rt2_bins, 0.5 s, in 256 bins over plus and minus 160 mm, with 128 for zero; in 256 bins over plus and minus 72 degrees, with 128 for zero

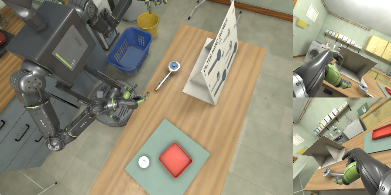R 450 -35 133, 26 94 -24, 97 -26 2, 41, tips 15 7 125, 15 84 125, 6 43 74, -10 40 66, -21 39 60. L 344 455 186, 66 -72 -22, -73 -53 -43, 81, tips 15 1 125, 24 -95 126, 6 -96 125, -10 -40 66, -21 -39 59. Base. Camera 630 -249 783, -21 27 -94, 92 38 -9

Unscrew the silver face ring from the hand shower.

0 153 153 86 84 141 121 173 128 130 128 128 126 128 128 128 128 128 128 128 128 128 128 207 49 99 187 157 103 37 128 129 128 128 127 128 128 128 128 128 128 128 128 128 128 128 128 128
